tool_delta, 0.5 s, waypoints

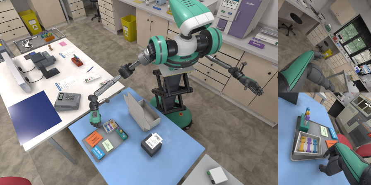R -321 1052 598, 0 100 -1, 13 -1 -99, 15, tips 15 26 124, 14 69 125, 7 44 74, -10 40 66, -22 39 60. L 808 847 746, -19 6 -98, -97 -15 18, 96, tips 15 12 123, 21 -106 124, 4 -106 125, -13 -107 122, -28 -104 102. Base. Camera 1070, -1 75 66, 100 2 0

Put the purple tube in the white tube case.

R449345496525503535497t500500500i501493499m500500501r500500501l500500500 L500500500 B500500500
